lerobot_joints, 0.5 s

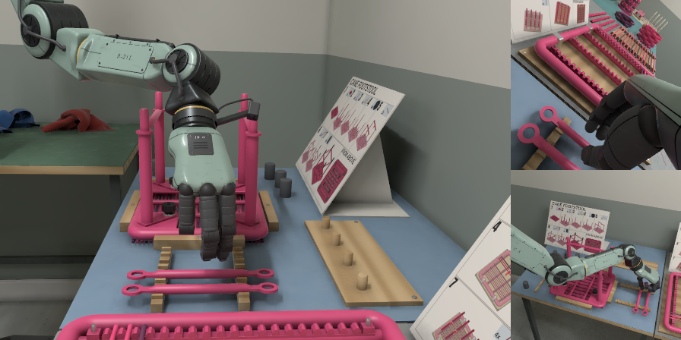R joints 35 29 59 -28 -62 51, 587 -446 83, 0 0 -100, 20 -98 1, 18, tips 19 38 149, 30 75 150, 8 75 149, -13 48 80. Torso joints 787. Base. Camera 630 -1100 372, 2 96 -27, 100 -1 3
{"j1.pos": 35.3, "j2.pos": 28.6, "j3.pos": 59.1, "j4.pos": -28.2, "j5.pos": -61.9, "j6.pos": 51.2, "grip.pos": 16, "thumb_x.pos": 19.5, "thumb_y.pos": 37.6, "thumb_z.pos": 148.7, "index_x.pos": 30.3, "index_y.pos": 75.1, "index_z.pos": 150.2, "middle_x.pos": 8.3, "middle_y.pos": 75.0, "middle_z.pos": 149.4, "ring_x.pos": -13.4, "ring_y.pos": 48.4, "ring_z.pos": 79.9, "t1.pos": 786.9, "forward.pos": 0.0, "left.pos": 0.0, "turn_left.pos": 0.0}

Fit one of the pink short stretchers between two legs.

{"j1.pos": 35.4, "j2.pos": 34.0, "j3.pos": 45.6, "j4.pos": -32.9, "j5.pos": -58.2, "j6.pos": 62.1, "grip.pos": 16, "thumb_x.pos": 19.6, "thumb_y.pos": 37.7, "thumb_z.pos": 148.2, "index_x.pos": 30.3, "index_y.pos": 75.8, "index_z.pos": 150.3, "middle_x.pos": 8.1, "middle_y.pos": 75.8, "middle_z.pos": 149.4, "ring_x.pos": -13.4, "ring_y.pos": 48.3, "ring_z.pos": 79.4, "t1.pos": 786.9, "forward.pos": 0.1, "left.pos": 0.0, "turn_left.pos": 0.0}
